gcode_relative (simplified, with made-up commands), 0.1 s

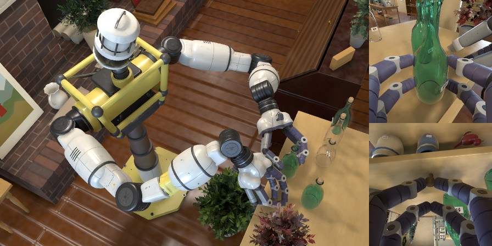R 962 46 48, 66 12 -75, -18 98 0, 12, tips 29 -19 234, 29 18 234, -29 10 233, -29 -10 233. L 907 199 78, 82 -48 -31, -50 -87 0, 65, tips 30 46 234, 29 -45 234, -29 -46 234, -29 45 234. Camera 1184 -542 1474, -45 35 -82, 71 70 -9

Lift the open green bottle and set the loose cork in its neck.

T1 G91 G1 X0.0 Y0.1 Z0.0 A0.0 B0.0 C0.0 S0.0
T1 M100 (thumb) 0.0 1.1 0.6
T1 M100 (middle) 0.0 -1.2 0.4
T2 G91 G1 X0.0 Y0.0 Z0.0 A0.0 B0.0 C0.0 S50.4
